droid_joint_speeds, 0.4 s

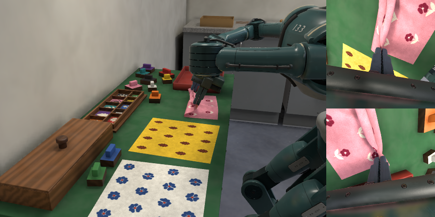R joints 74 61 -84 121 -118 73 -37, 454 -229 47, 36 7 -93, 92 15 37, 2. L joints 88 7 -99 104 65 -87 14, 415 -47 59, 36 2 -93, -93 -6 -36, 2. Torso joints 312. Base. Camera 279 1020 490, 22 -89 -40, -97 -24 0

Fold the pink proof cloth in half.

[-0.16, 0.17, -0.05, 0.23, -0.41, -0.22, 0.20, 1.00, -0.06, -0.09, -0.17, 0.21, -0.32, -0.08, 0.36, 0.95, 0.000, 0.000, 0.000, 0.000]
